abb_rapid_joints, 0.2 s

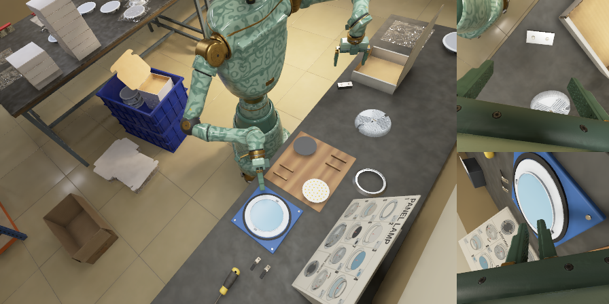R joints 20 51 -32 110 20 -90 16, 520 -428 79, 68 -50 -54, -43 32 -84, 14. L joints 80 64 -74 124 123 -116 48, 394 280 183, 1 0 -100, 76 65 1, 110. Torso joints 347. Base. Camera 897 -717 1087, -50 25 -83, 65 75 -17
T_ROB_R: MoveAbsJ [19.5,50.6,-32.4,109.8,19.6,-89.7,15.9], vmax, fine, tool0;
T_ROB_R: g_MoveTo 14.2;
T_ROB_L: MoveAbsJ [80.2,64.1,-74.0,124.0,123.1,-116.2,47.6], vmax, fine, tool0;
T_ROB_L: g_MoveTo 110.0;
Set_torso [347.1];
Set_base [0.0,0.0,0.0];

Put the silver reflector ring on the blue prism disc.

T_ROB_R: MoveAbsJ [19.6,50.6,-32.3,109.9,19.7,-89.9,15.8], vmax, fine, tool0;
